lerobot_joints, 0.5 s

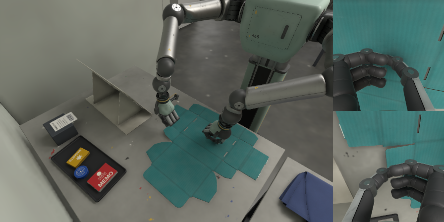R joints 97 25 -121 70 -62 18 48, 635 -204 861, 0 8 -100, 0 100 8, 0, tips 0 7 141, 23 11 108, 0 12 109, -23 11 108. L joints 89 16 -112 82 -59 10 65, 538 26 818, -8 -20 -98, 3 98 -20, 0, tips 0 -2 143, 23 -11 108, 0 -11 108, -23 -11 108. Torso joints 735. Base. Camera 1096 234 1583, -52 -48 -71, -66 75 -3
{"right_j1.pos": 97.2, "right_j2.pos": 24.6, "right_j3.pos": -121.4, "right_j4.pos": 70.1, "right_j5.pos": -61.6, "right_j6.pos": 18.4, "right_j7.pos": 48.2, "right_grip.pos": 0, "right_thumb_x.pos": 0.0, "right_thumb_y.pos": 7.2, "right_thumb_z.pos": 140.8, "right_index_x.pos": 23.0, "right_index_y.pos": 11.2, "right_index_z.pos": 108.5, "right_middle_x.pos": 0.0, "right_middle_y.pos": 11.6, "right_middle_z.pos": 108.6, "right_ring_x.pos": -23.0, "right_ring_y.pos": 11.2, "right_ring_z.pos": 108.5, "left_j1.pos": 88.5, "left_j2.pos": 16.2, "left_j3.pos": -112.1, "left_j4.pos": 81.7, "left_j5.pos": -58.8, "left_j6.pos": 10.5, "left_j7.pos": 64.9, "left_grip.pos": 0, "left_thumb_x.pos": 0.0, "left_thumb_y.pos": -1.9, "left_thumb_z.pos": 143.5, "left_index_x.pos": 23.0, "left_index_y.pos": -10.5, "left_index_z.pos": 108.2, "left_middle_x.pos": 0.0, "left_middle_y.pos": -11.3, "left_middle_z.pos": 108.4, "left_ring_x.pos": -23.0, "left_ring_y.pos": -10.6, "left_ring_z.pos": 108.2, "t1.pos": 735.1, "forward.pos": 0.0, "left.pos": 0.0, "turn_left.pos": 0.0}

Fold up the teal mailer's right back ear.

{"right_j1.pos": 90.2, "right_j2.pos": 31.8, "right_j3.pos": -118.8, "right_j4.pos": 65.8, "right_j5.pos": -52.1, "right_j6.pos": 25.2, "right_j7.pos": 40.4, "right_grip.pos": 0, "right_thumb_x.pos": 0.0, "right_thumb_y.pos": 0.4, "right_thumb_z.pos": 144.9, "right_index_x.pos": 23.0, "right_index_y.pos": 11.3, "right_index_z.pos": 108.6, "right_middle_x.pos": 0.0, "right_middle_y.pos": 12.3, "right_middle_z.pos": 109.3, "right_ring_x.pos": -23.0, "right_ring_y.pos": 11.3, "right_ring_z.pos": 108.6, "left_j1.pos": 87.4, "left_j2.pos": 15.3, "left_j3.pos": -113.1, "left_j4.pos": 80.3, "left_j5.pos": -58.9, "left_j6.pos": 10.6, "left_j7.pos": 64.5, "left_grip.pos": 15, "left_thumb_x.pos": 0.0, "left_thumb_y.pos": 26.2, "left_thumb_z.pos": 152.5, "left_index_x.pos": 23.0, "left_index_y.pos": -10.7, "left_index_z.pos": 108.1, "left_middle_x.pos": 0.0, "left_middle_y.pos": -11.3, "left_middle_z.pos": 108.7, "left_ring_x.pos": -23.0, "left_ring_y.pos": -10.7, "left_ring_z.pos": 108.1, "t1.pos": 734.1, "forward.pos": 0.0, "left.pos": 0.2, "turn_left.pos": 0.0}
